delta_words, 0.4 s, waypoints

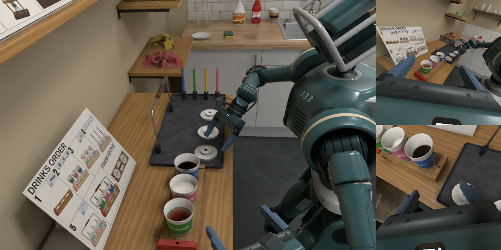R 69 699 909, -57 75 -34, -52 0 86, 100. L 75 497 383, -37 16 91, 93 0 38, 110. Base. Camera 827, -3 57 82, 100 5 0

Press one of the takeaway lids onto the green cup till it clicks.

R left 24 down 64 away 83 tipaway 1 ccw 1 tipright 1 L right 0 B500500500
